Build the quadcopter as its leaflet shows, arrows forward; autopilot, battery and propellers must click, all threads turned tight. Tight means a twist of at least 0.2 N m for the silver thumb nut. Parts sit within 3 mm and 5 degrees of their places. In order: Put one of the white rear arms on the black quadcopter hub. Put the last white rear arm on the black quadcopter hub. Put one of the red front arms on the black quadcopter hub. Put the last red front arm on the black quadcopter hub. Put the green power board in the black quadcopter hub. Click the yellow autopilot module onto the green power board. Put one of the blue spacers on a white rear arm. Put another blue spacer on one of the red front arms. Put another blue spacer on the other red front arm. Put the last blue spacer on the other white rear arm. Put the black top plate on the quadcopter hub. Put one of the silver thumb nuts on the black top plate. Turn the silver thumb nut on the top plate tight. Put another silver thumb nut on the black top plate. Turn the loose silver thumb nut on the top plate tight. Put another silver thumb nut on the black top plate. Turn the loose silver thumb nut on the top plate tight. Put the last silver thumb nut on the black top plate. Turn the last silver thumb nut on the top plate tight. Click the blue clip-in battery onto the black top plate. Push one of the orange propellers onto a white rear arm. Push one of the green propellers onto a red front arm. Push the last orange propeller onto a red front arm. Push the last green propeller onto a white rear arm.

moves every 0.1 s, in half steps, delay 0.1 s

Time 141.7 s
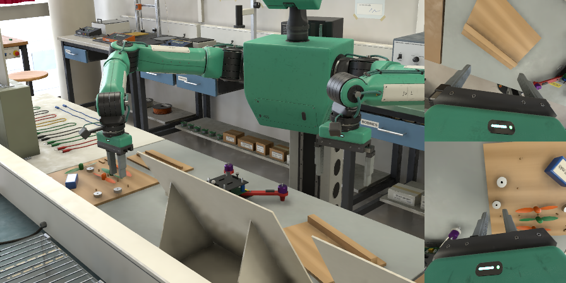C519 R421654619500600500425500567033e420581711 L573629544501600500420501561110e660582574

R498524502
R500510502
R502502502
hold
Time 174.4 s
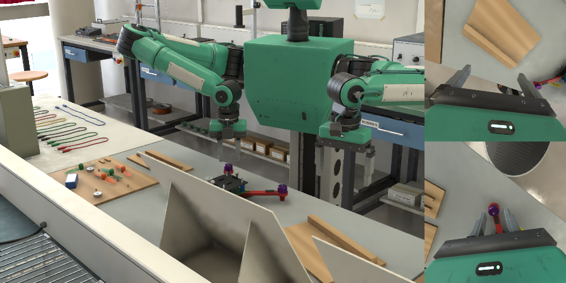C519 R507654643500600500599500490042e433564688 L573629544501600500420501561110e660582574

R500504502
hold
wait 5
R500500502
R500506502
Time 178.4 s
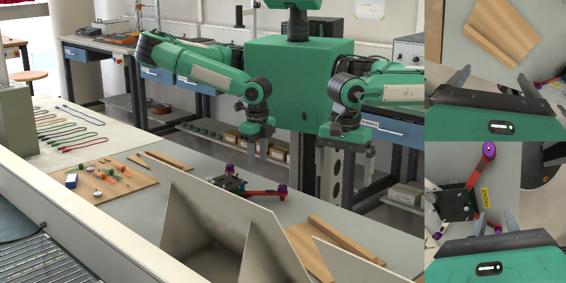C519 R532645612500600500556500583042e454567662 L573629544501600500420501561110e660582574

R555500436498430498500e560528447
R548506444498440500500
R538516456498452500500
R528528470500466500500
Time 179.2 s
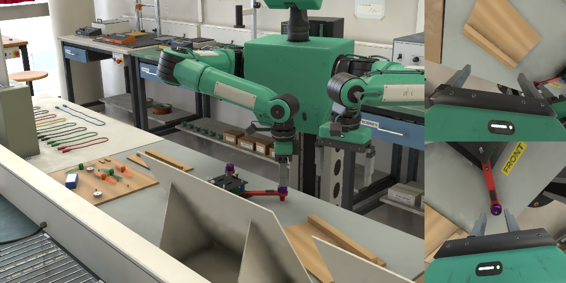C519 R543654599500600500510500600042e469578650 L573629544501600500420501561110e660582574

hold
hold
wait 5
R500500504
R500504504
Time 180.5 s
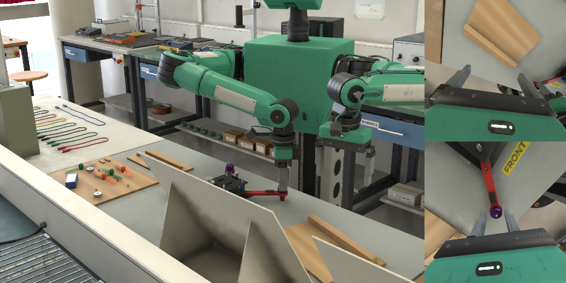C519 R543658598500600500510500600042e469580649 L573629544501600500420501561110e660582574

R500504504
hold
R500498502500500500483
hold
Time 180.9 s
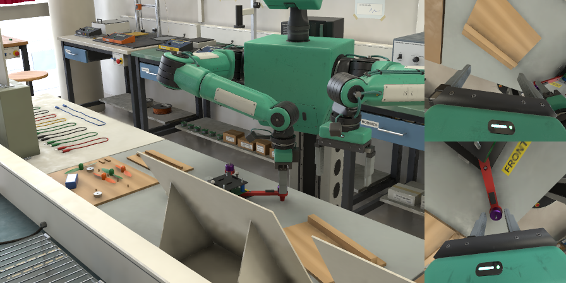C519 R543658599500600500510500599031e469580649 L573629544501600500420501561110e660582574

hold
R500498502500500500497
R500498502500500500509
hold
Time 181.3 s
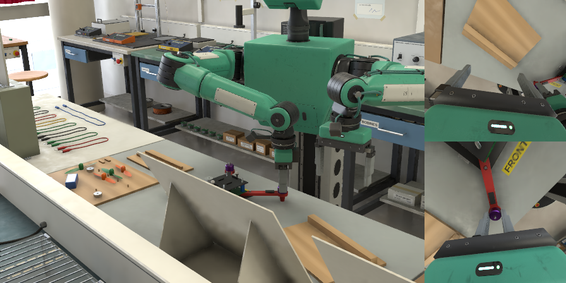C519 R543658598500600500510500599028e469580649 L573629544501600500420501561110e660582574

hold
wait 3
R500494504
R498488504
R498472502
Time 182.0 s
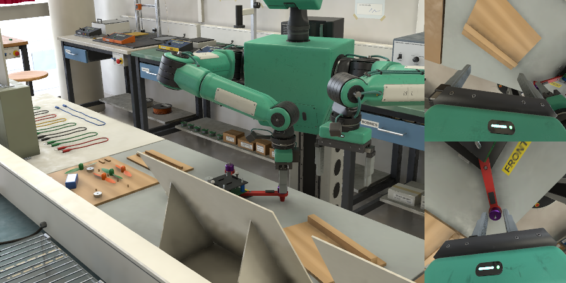C519 R543658599500600500510500600036e469580649 L573629544501600500420501561110e660582574

R496456502498496500500
R490444504498488500500
R480438506500478500500
R466446506500464500500
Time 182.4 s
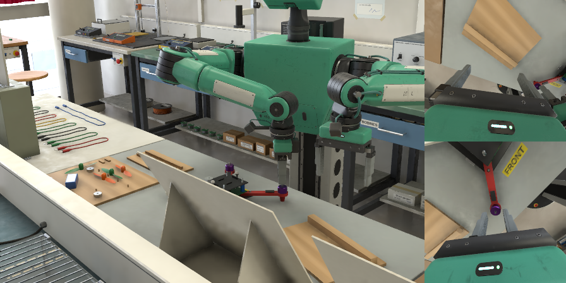C519 R542648599500600499504501600036e466574652 L573629544501600500420501561110e660582574

R454460506500450500496
R442478507500436500500
R434490509500428500500
R430498511502424500500e452512532
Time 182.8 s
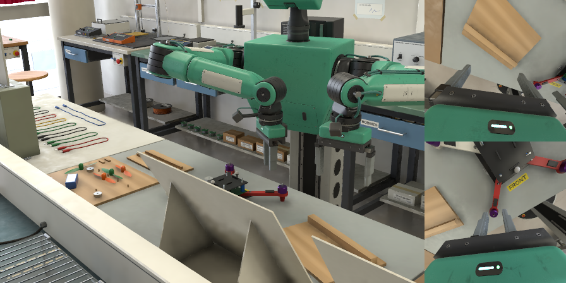C519 R531641600500600499463501593032e457574658 L573629544501600500420501561110e660582574

R430500509502422500500
R430498509500420502500
R428498511500420502500
R428498511500420500500
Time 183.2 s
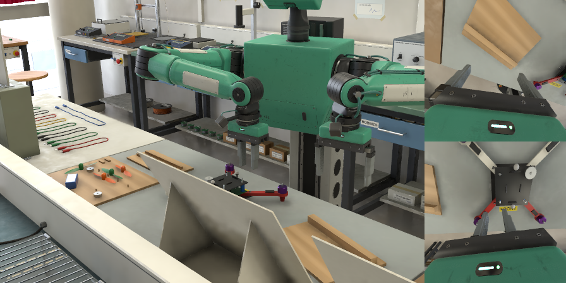C519 R515641601500600500417500556032e446577666 L573629544501600500420501561110e660582574

R430500509500422500500
R432498509500424500500
R434498509500426500500e470510532
R444502508500436502500e476504528
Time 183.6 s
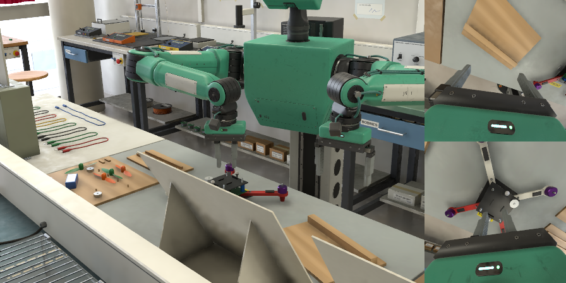C519 R500641603501600500400501501032e438580675 L573629544501600500420501561110e660582574

R454508506500448502500
R468516504500464500500
R482522504500480500500
R492520504500492500500
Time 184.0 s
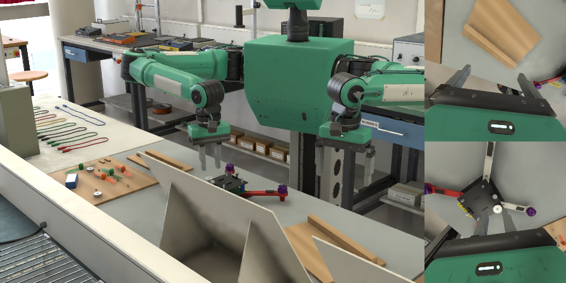C519 R491644604500600500406500467032e435583678 L573629544501600500420501561110e660582574

R498512502
R500504502498498500500
hold
hold
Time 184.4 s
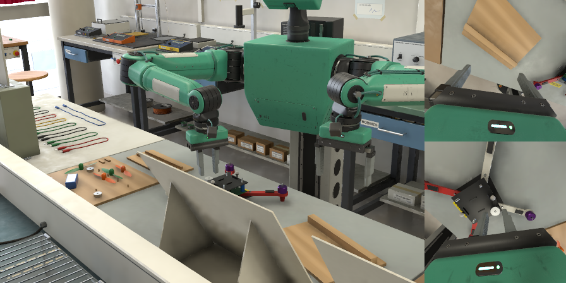C519 R490646604500600500407500464032e435584679 L573629544501600500420501561110e660582574

hold
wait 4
R498504504
R498510504500502500500
R498516504
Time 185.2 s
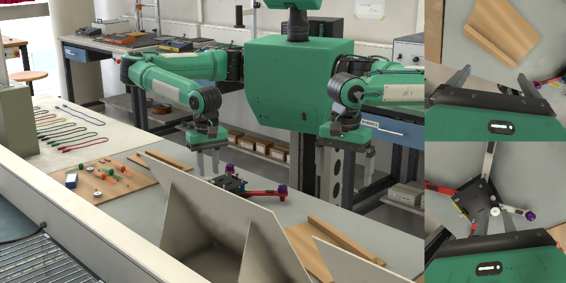C519 R490647604500600500406500465032e434584679 L573629544501600500420501561110e660582574

R500518502
R500512502
R500506502
hold
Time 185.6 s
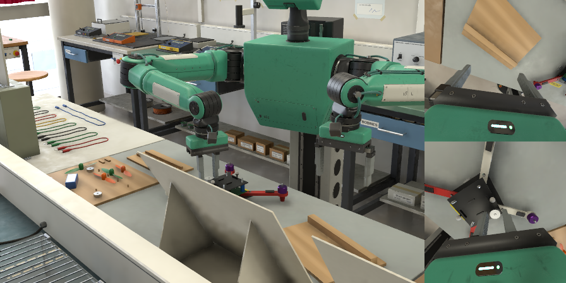C519 R490651604500600500406500465032e435586678 L573629544501600500420501561110e660582574

hold
hold
R500498504500546500468
R500498504500594500500
R498498502500610500500e504492496
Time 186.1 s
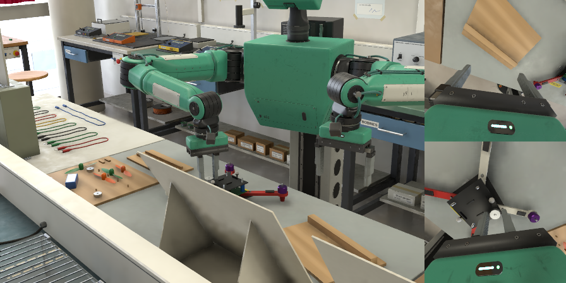C519 R490651604500600500401500488023e435586678 L573629544501600500420501561110e660582574

R498498502500610500500
R498498502500612500500
R498498502500612500500
R498498504500612500500e504492496
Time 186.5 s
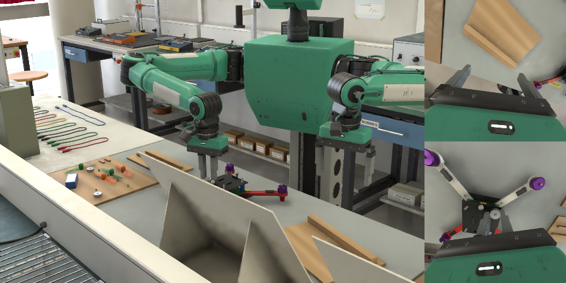C519 R490651604500600500425500566023e435584678 L573629544501600500420501561110e660582574

R498498504500612500500
R498498504500612500500
R498498504500612500500
R498498504500612500500e504486498
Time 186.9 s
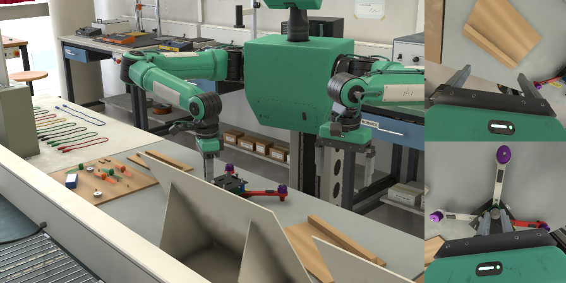C519 R490651604500600500500500600023e435583678 L573629544501600500420501561110e660582574

R498498504500612500500
R500498504500612500500
R500498504500612500500
R498498504500612500500
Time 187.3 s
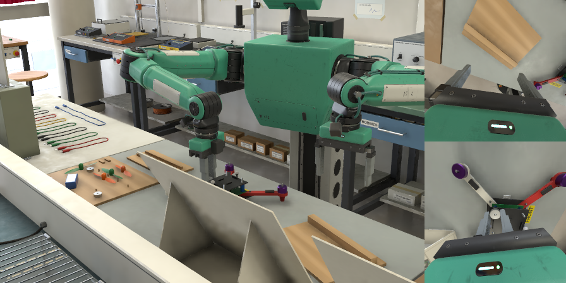C519 R490651604500600499575500566023e436580678 L573629544501600500420501561110e660582574

R498498504500612500500e506486496
R498498504500612500500
R498498504500614500500
R498498504500614500500
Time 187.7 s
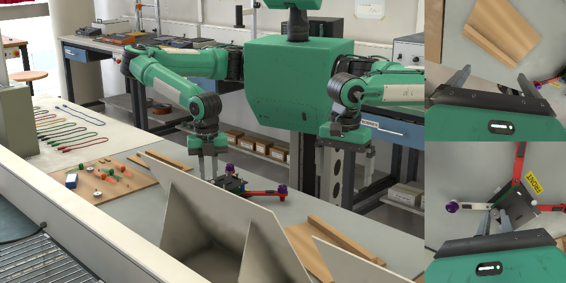C519 R490651604500600499599500489023e436577678 L573629544501600500420501561110e660582574

R498498502500614500500
R498498502500614500500e508484494
R498498502500614500500
R498498504500614500500
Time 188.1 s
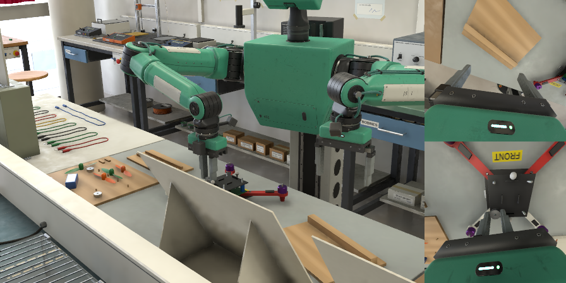C519 R490651604500600499558500418024e437574678 L573629544501600500420501561110e660582574

R500498504500612500500
R500498504500600500500e510484494
R500498504500588500500
R500498504500582500500
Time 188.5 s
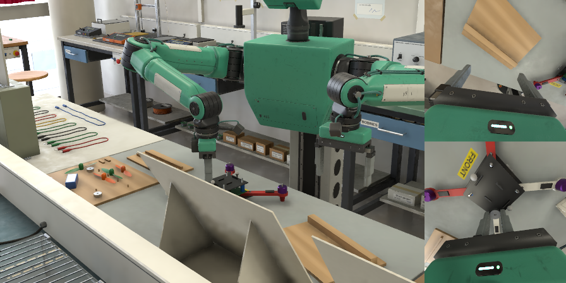C519 R490651604500600499484499401024e438570677 L573629544501600500420501561110e660582574

R498498504500576500500
R498498504500550498500
hold
R500498502500504500500
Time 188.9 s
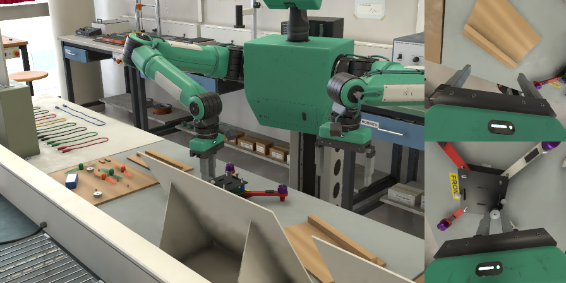C519 R490651604500600500443500418023e439569678 L573629544501600500420501561110e660582574

hold
R500498502500500500510
R500498502500500500507
hold
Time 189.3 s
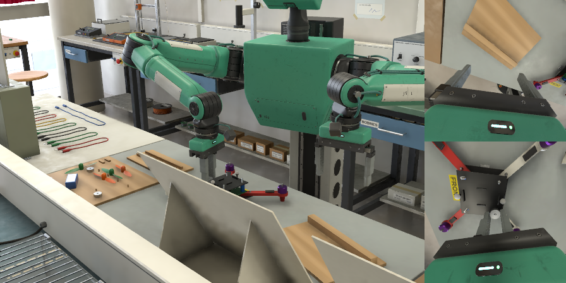C519 R490651604500600500443500418030e439569677 L573629544501600500420501561110e660582574

hold
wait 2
R500492504
R498486504
R494474502500496500500
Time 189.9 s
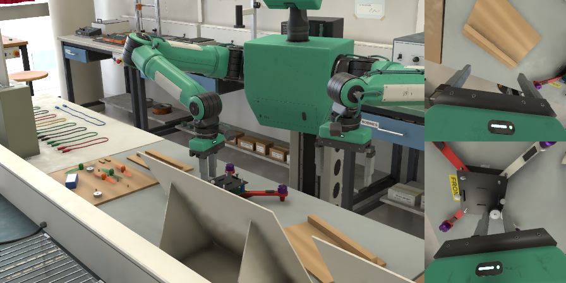C519 R490649604500600500443500418030e439568677 L573629544501600500420501561110e660582574

R486464504500490500500
R470466506500480500500
R450476506498468500504
R426488509500452500500
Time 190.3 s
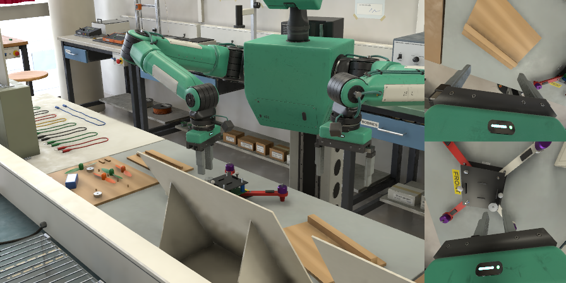C519 R486643604500600500453500412032e436567682 L573629544501600500420501561110e660582574

R408496511500438500500
R396498513500428500500
R388498513500424500500e468520546
R386500513500422500500e472520544
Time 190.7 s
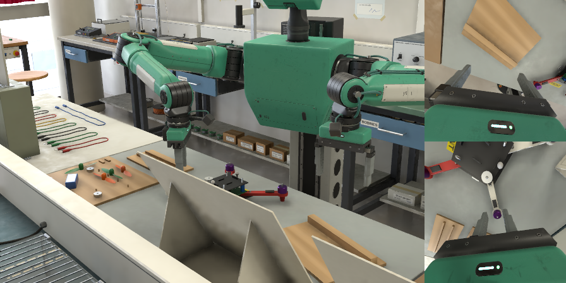C519 R465642607500600500500500400034e428571693 L573629544501600500420501561110e660582574

R386500513500422502500e476522538
R386498513500420502500e480522534
R386498511500420500500e484522528
R386502513500422500500e486524524
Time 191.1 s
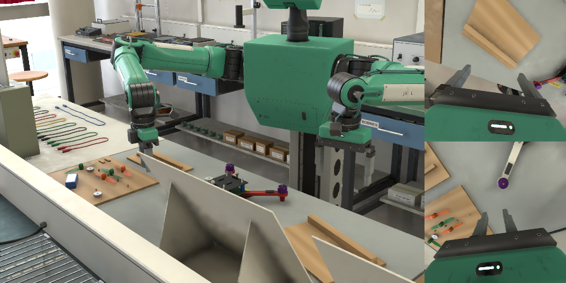C519 R439642609500600500556500417034e424576701 L573629544501600500420501561110e660582574

R388504513498424500500e488524516
R398512511498430502500e492524508
R410526511500438502500e496526500
R432540507500450502500
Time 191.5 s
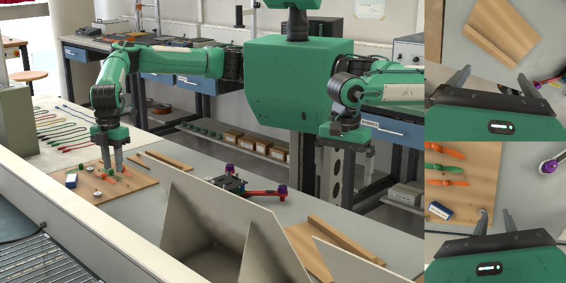C519 R416645612500600500591500458034e422581705 L573629544501600500420501561110e660582574

R454548504500466500500
R474546504500480500500
R488538504498492502500
R498524502498498502500
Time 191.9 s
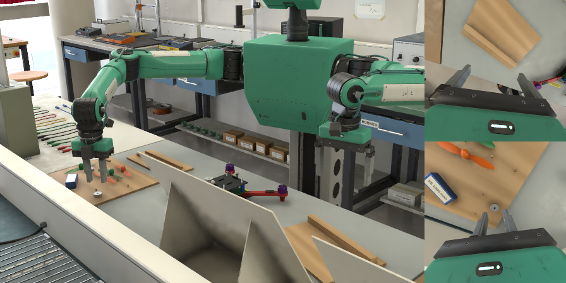C519 R407655613501600500598499480034e421587704 L573629544501600500420501561110e660582574

R502510502
hold
hold
hold
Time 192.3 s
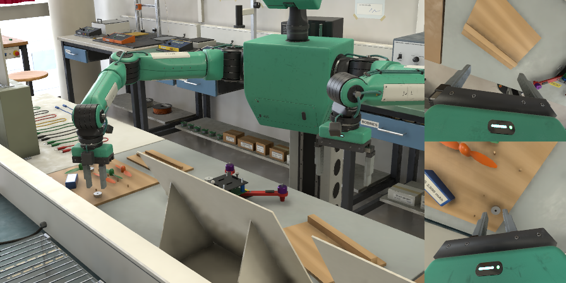C519 R407658613500600500598500480034e421587704 L573629544501600500420501561110e660582574

hold
hold
R502498502
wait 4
R502504502
R502510502
R500520502
R500526502
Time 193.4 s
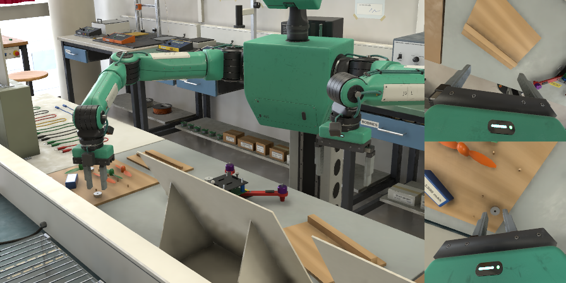C519 R407660612500600500598500480034e421588703 L573629544501600500420501561110e660582574

R500522502
R500512502
hold
R502500502500500500466
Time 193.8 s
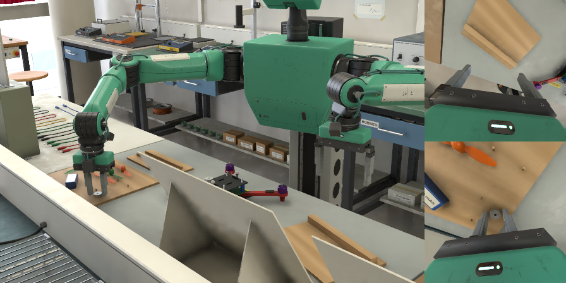C519 R407664612500600500598500480034e421590703 L573629544501600500420501561110e660582574

hold
hold
hold
hold
R500494502
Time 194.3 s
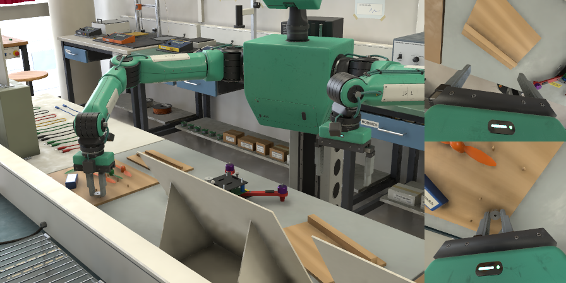C519 R407664612500600500598500480024e421590703 L573629544501600500420501561110e660582574

R500486502
R502472502500498500500
R508456502500492500500
R518440502500482500500
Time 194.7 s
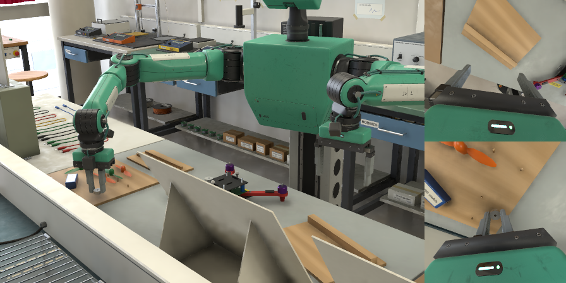C519 R407658612500600500598500482024e421588704 L573629544501600500420501561110e660582574

R530430500500470500500
R546428498500454500500
R560436497500440500500e506468494
R570452495500430500500e508472490
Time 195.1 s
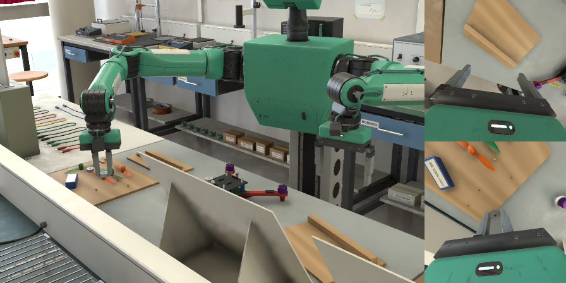C519 R419642611499600499597501522024e422581705 L573629544501600500420501561110e660582574

R576468495502424498500
R576484495502422498500
R576494495500422498500
R578498497500422500500
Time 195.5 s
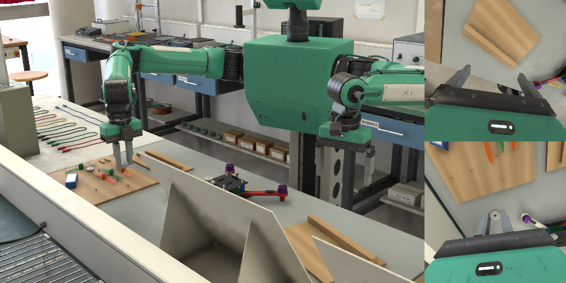C519 R436640610500600500568500573024e423579702 L573629544501600500420501561110e660582574

R578498495500422500500
R578498495500422498500
R576500495500422498500e512500472
R576500495500422500500
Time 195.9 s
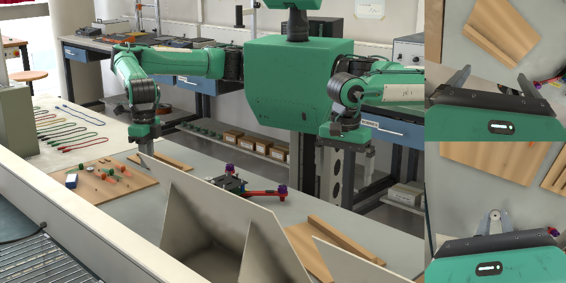C519 R452640608500600500515500599024e425579697 L573629544501600500420501561110e660582574

R578498495500422500500
R578498495500420498500
R576498495500420498500
R576498497500422500500
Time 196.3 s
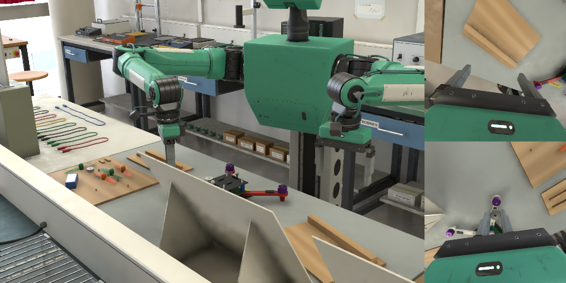C519 R469640606500600500456500590024e428580690 L573629544501600500420501561110e660582574

R576498497500422500500e524498460
R576498495500422500500
R576498495500422500500
R576498495500422500500
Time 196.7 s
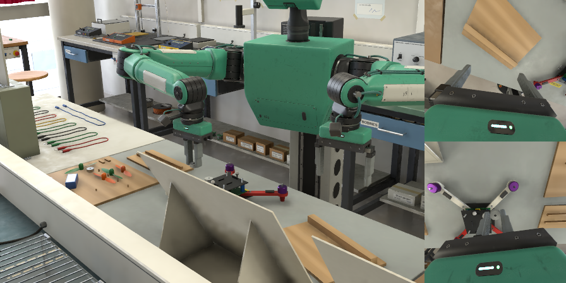C519 R486640604499600500413499549024e433580682 L573629544501600500420501561110e660582574

R576498495500422498500
R576498497500422498500
R576500497498422500500e534504458
R572498495498426500500e536498460
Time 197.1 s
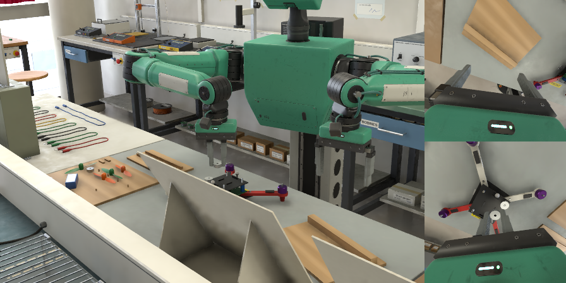C519 R501640603500600500400500499024e440581672 L573629544501600500420501561110e660582574

R564498497500434500500
R550504498500446500500
R538512500500460498500
R522522502500476498500
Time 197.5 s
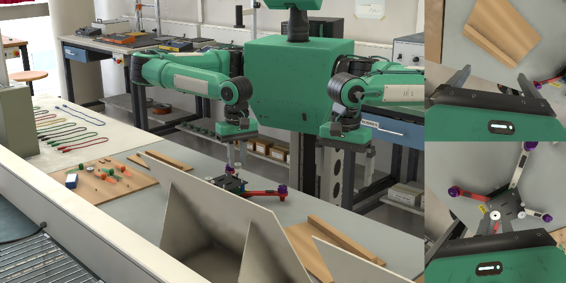C519 R513641601500600500409500458024e446582666 L573629544501600500420501561110e660582574

R510528502498488500500
R504524502
R500514502
hold
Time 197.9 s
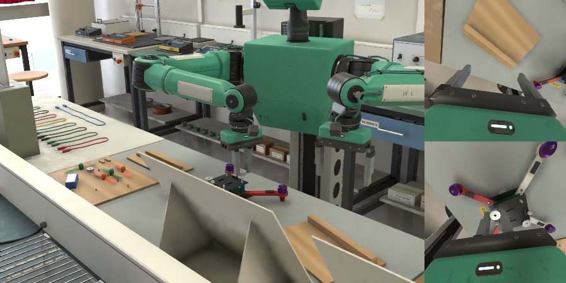C519 R514646601500600499412500453024e446585665 L573629544501600500420501561110e660582574

hold
R500498504500500500500
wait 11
R498500504
R498504504
R498508502
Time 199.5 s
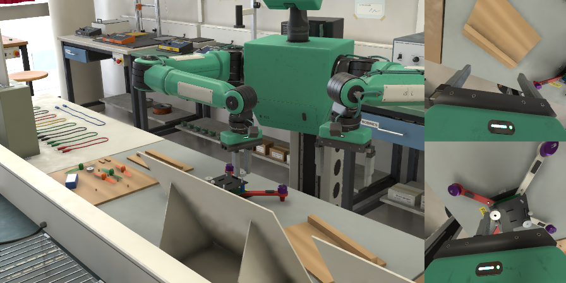C519 R514647601500600500412500453024e446585665 L573629544501600500420501561110e660582574

R498512502
R500512504
R500512504
R500510502
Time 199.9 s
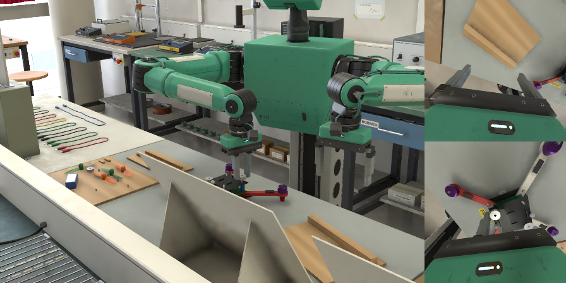C519 R514650601500600499412500453024e446587665 L573629544501600500420501561110e660582574

hold
R498500504
hold
hold
R498500504500548500500
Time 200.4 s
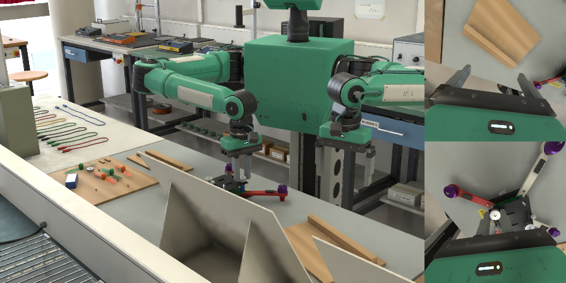C519 R514651601500600499412500453024e446587665 L573629544501600500420501561110e660582574

R498500504500596500500
R498502504500614500500
R498502502500616500500e502494498
R498500502500614498500
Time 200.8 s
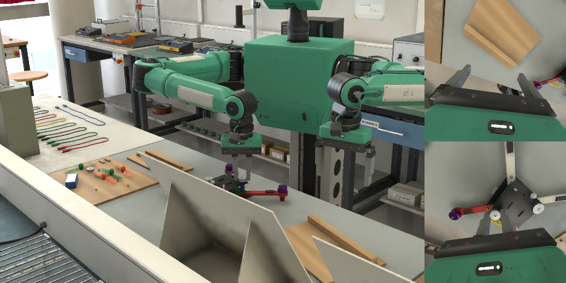C519 R514651601499600500404500529023e446586664 L573629544501600500420501561110e660582574

R500502502500614498500
R500502504500616500500e504492498
R498500504500616500500
R498500502500616500500
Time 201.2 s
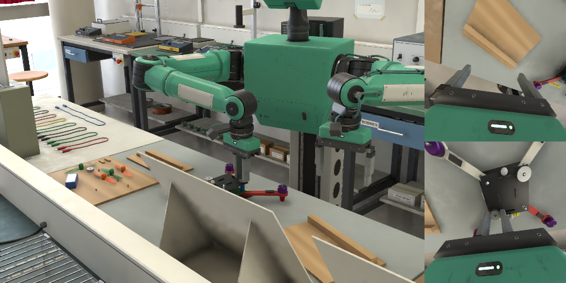C519 R514651601500600500460500592023e447584664 L573629544501600500420501561110e660582574

R498500502500616500500
R498500502500616500500
R498502502500614500500e504488498
R500502502498614500500
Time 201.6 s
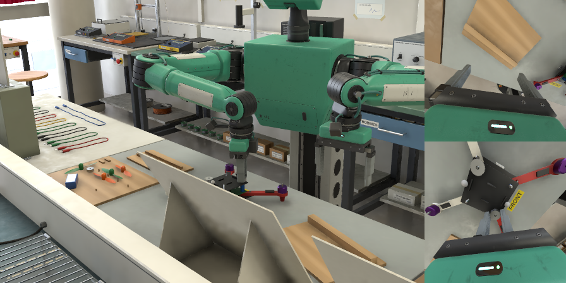C519 R514651601500600500544500590023e447582664 L573629544501600500420501561110e660582574

R500502504500616500500
R498500502500616500500
R498500504500616500500
R498500504500616500500
